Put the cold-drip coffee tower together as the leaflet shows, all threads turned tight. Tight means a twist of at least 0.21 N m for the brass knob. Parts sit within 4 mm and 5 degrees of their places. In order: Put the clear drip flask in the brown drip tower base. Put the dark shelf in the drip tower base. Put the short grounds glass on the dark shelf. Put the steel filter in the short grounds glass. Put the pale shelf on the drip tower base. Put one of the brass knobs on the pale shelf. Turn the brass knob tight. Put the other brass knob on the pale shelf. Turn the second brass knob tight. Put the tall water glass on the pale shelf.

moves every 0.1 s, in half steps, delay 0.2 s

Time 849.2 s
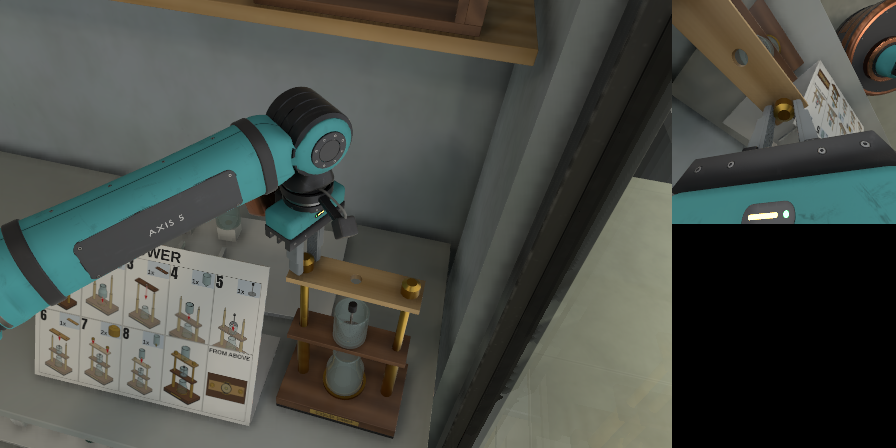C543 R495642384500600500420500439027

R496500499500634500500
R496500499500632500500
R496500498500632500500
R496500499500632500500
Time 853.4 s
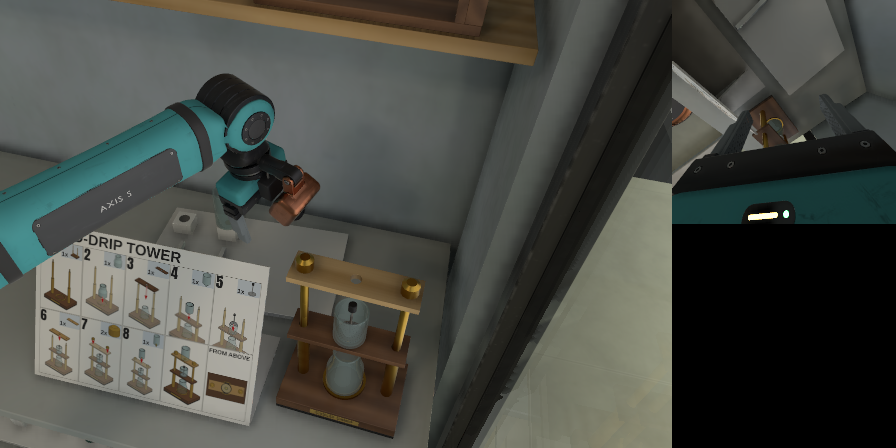C543 R475649420513597521546475585094

R433550608506422467500
R436550605504424466500
R440548600504424463500
R441546598502426462500
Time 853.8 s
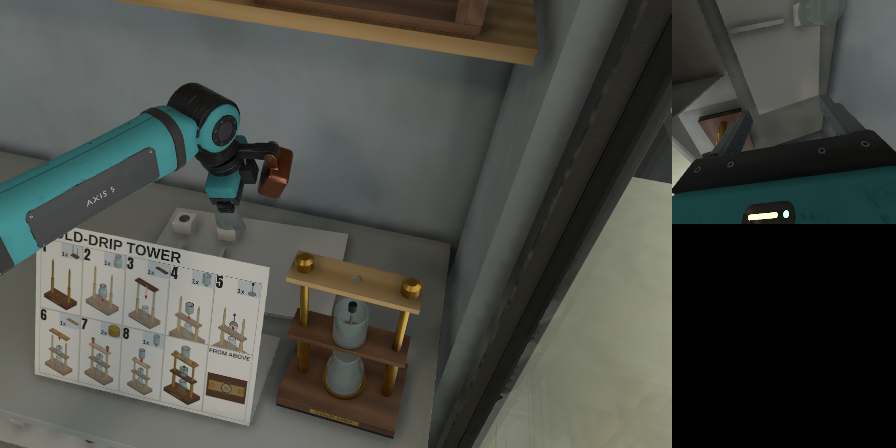C543 R465658438519593530499469595094

R443542593501426460500
R445540591501426459500
R447540589498428456500
R451542585497430455500
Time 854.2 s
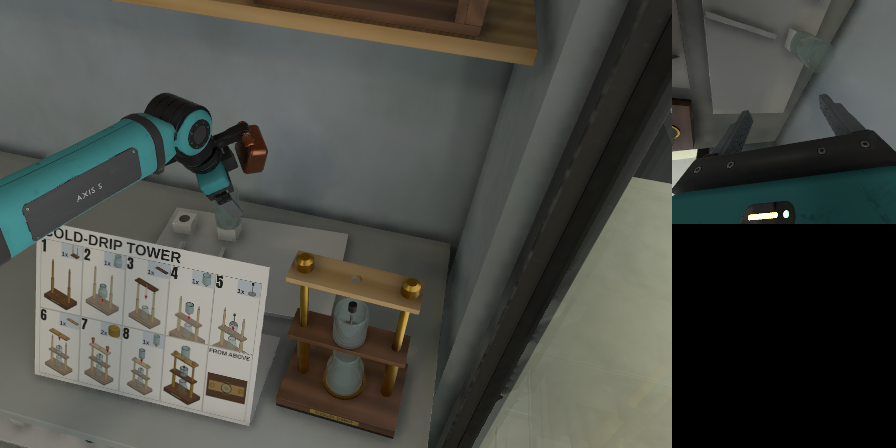C543 R455666454524589540453475585094

R456550582497434456500
R462558576496440459500
R473558557497458470500
R487552535498476481500
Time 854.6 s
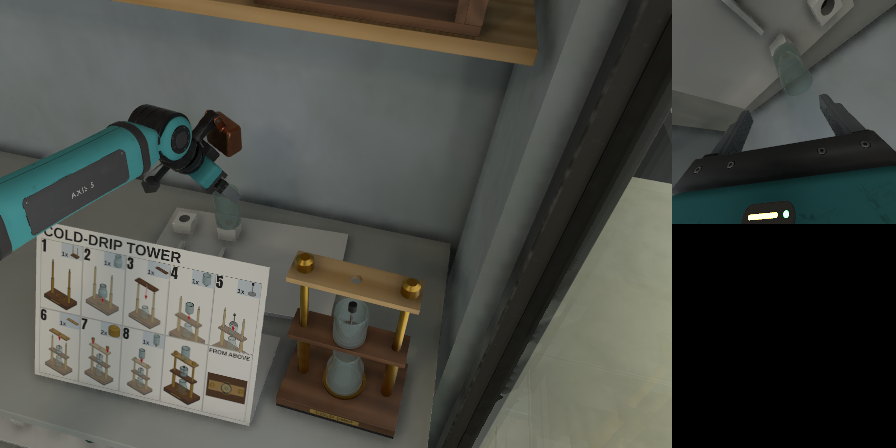C543 R448674468529583548420493560094

R495534518
hold
hold
hold
